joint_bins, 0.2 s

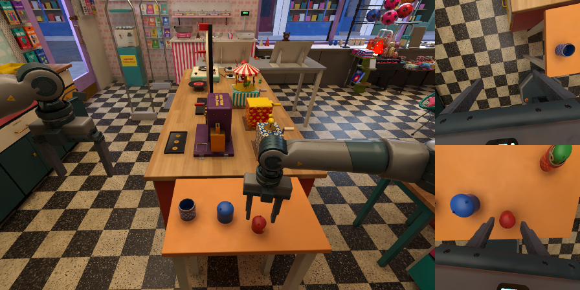R joints 84 35 -95 112 -98 84 -94, 547 -139 63, 0 0 -100, -15 -99 0, 67. L joints 96 59 -84 104 -85 100 -134, 576 376 230, 0 0 -100, 0 -100 0, 128. Torso joints 689. Base. Camera 144 1 631, 82 0 -58, 0 -100 0

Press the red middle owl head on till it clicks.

123 127 126 125 122 124 127 134 128 128 128 128 128 128 128 255 128 128 128 128
